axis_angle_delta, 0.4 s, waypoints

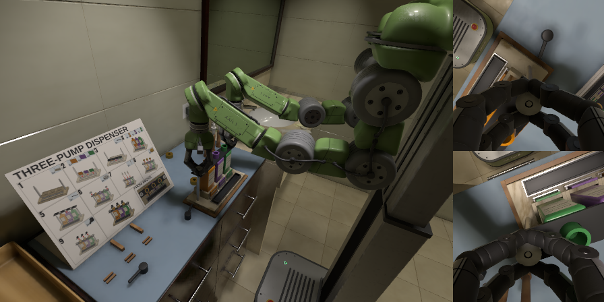R 511 6 179, -1 1 -100, 32 95 1, 0, tips 19 -7 146, 18 5 146, -18 6 146, -18 -5 146. L 509 241 178, -1 0 -100, 82 57 0, 0, tips 19 5 145, 18 -7 146, -18 -5 146, -18 7 146. Base. Camera 151 773 650, 37 -77 -52, -87 -48 8

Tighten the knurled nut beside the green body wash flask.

right position: 0.0 0.0 0.1; rotation: 0.00 0.00 -1.00 51.1; thumb: 0.0 0.8 -0.3; index: 0.0 -1.2 -0.6; middle: 0.0 -1.4 -0.7; ring: 0.0 1.1 -0.5
left position: 0.0 0.0 0.1; rotation: 0.00 0.00 -1.00 53.0; thumb: -0.1 -0.6 -0.3; index: 0.0 1.3 -0.6; middle: 0.0 1.2 -0.5; ring: 0.0 -1.2 -0.5
base: 0.0 0.0 0.0
